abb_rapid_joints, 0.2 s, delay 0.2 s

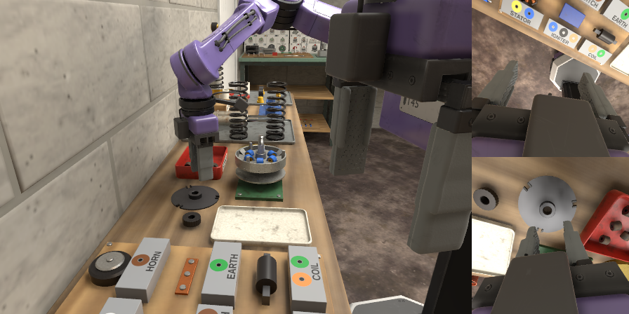R joints 115 23 54 86 -39 -82 59, 550 -116 61, -1 0 -100, 24 -97 0, 39. L joints 155 60 40 106 -23 -115 71, 452 329 240, 0 1 -100, 0 -100 -1, 94. Torso joints 602. Base. Camera 592 517 352, -16 -91 -38, -98 18 -1
T_ROB_R: MoveAbsJ [115.3,23.5,53.9,85.6,-39.2,-81.9,58.6], vmax, fine, tool0;
T_ROB_R: g_MoveTo 39.0;
T_ROB_L: MoveAbsJ [155.5,60.0,40.1,105.7,-23.0,-114.7,70.8], vmax, fine, tool0;
T_ROB_L: g_MoveTo 94.0;
Set_torso [602.0];
Set_base [0.0,0.0,0.0];

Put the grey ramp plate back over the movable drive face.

T_ROB_R: MoveAbsJ [112.9,20.1,52.5,80.4,-39.0,-79.4,62.4], vmax, fine, tool0;
